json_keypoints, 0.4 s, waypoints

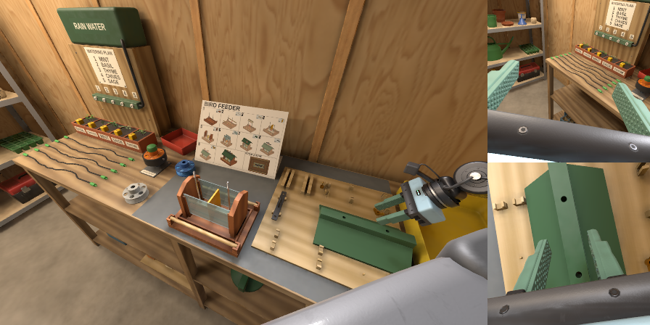R 308 -496 147, 36 41 -84, 76 -65 1, 44. L 285 556 436, 98 19 -9, 17 -97 -17, 110. Base. Head -16 38. Camera 98 -25 592, 76 -22 -62, -28 -96 0
{"right": {"points": [264.8, -545.8, 247.3, 283.6, -475.6, 146.6, 332.3, -517.0, 147.1]}, "left": {"points": [167.7, 533.6, 446.3, 296.2, 492.9, 425.0, 274.1, 619.1, 446.5]}, "base": [0.0, 0.0, 0.000], "head": [-0.286, 0.664]}

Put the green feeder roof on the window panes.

{"right": {"points": [282.3, -525.3, 180.1, 300.9, -455.4, 79.2, 349.6, -496.8, 79.7]}, "left": {"points": [167.5, 533.8, 446.4, 296.0, 493.0, 425.1, 273.9, 619.3, 446.6]}, "base": [0.1, 0.1, 0.000]}
